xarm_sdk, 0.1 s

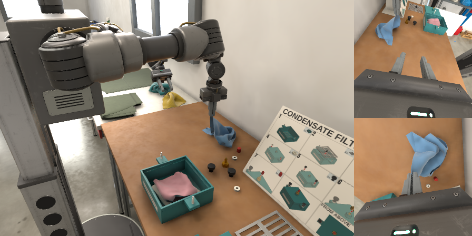R 603 -42 972, 0 0 -100, 98 -17 0, 2. L 497 240 1008, -1 -87 -50, -100 1 0, 40. Base. Camera 81 -813 1454, 36 80 -48, 91 -41 0
right.set_servo_cartesian([602.7, -41.7, 972.3, 179.9, 0.0, 79.9])
right.set_gripper_position(19)
left.set_servo_cartesian([497.1, 239.9, 1008.4, 179.5, -60.1, -90.3])
left.set_gripper_position(308)
base.move(0.0, 0.0, 0.0)

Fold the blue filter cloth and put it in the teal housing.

right.set_servo_cartesian([593.3, -28.8, 1000.0, 180.0, -0.1, 78.9])
right.set_gripper_position(48)
left.set_servo_cartesian([497.1, 239.7, 1008.5, 179.5, -60.1, -90.3])
